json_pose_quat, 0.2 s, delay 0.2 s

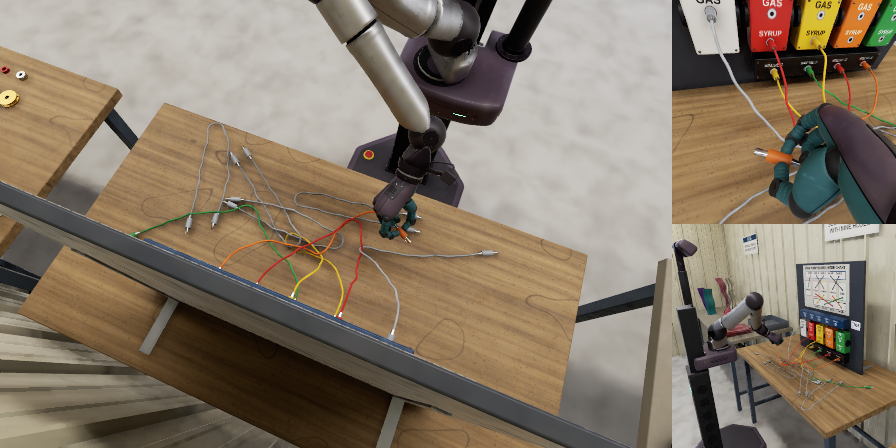R 489 56 137, 27 38 -88, 81 -58 0, 2, tips 18 33 107, 19 57 109, 7 45 62, -10 43 56, -22 42 51. Base. Camera 837 43 998, -34 -14 -93, -39 92 0
{"arm": {"position": [0.489, 0.056, 0.137], "rotation": [0.110, -0.863, -0.444, -0.215], "gripper": 0.002, "thumb": [0.018, 0.033, 0.107], "index": [0.019, 0.057, 0.109], "middle": [0.007, 0.045, 0.062], "ring": [-0.010, 0.043, 0.056], "little": [-0.022, 0.042, 0.051]}, "base": [0.000, 0.000, 0.000]}

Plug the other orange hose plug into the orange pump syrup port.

{"arm": {"position": [0.519, -0.057, 0.154], "rotation": [0.072, -0.924, -0.297, -0.228], "gripper": 0.000, "thumb": [0.020, 0.055, 0.094], "index": [0.023, 0.036, 0.094], "ring": [-0.011, 0.042, 0.057], "little": [-0.021, 0.041, 0.052]}}
